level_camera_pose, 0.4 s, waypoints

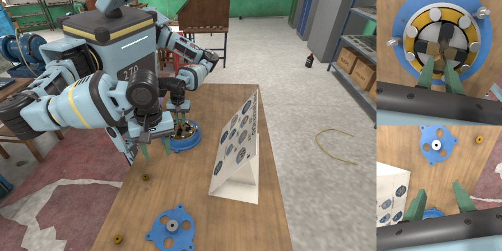R -117 430 426, 0 100 0, -96 0 -28, 50. L -82 658 874, 1 100 0, -99 1 16, 21. Base. Camera 745, -4 62 79, 100 6 0
R471607357500600500404500472050 L480664468501600500401501516021 B500500500

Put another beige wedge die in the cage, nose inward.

L480667468501600500401501516001
